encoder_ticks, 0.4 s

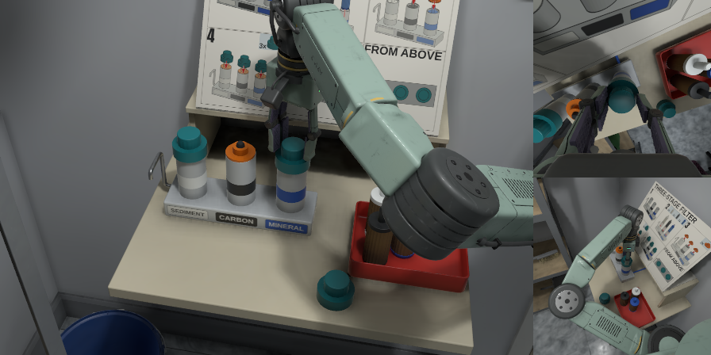R joints -62 115 71 105 61 100 -128, 656 22 171, 0 0 -100, -98 21 0, 47. Torso joints 558. Base. Camera 398 799 791, 28 -71 -65, -93 -38 1
1338,3354,2856,3246,2740,3186,596,47,558,0,0,2048

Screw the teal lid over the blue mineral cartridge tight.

1331,3373,2869,3247,2727,3167,439,3,557,0,0,2048
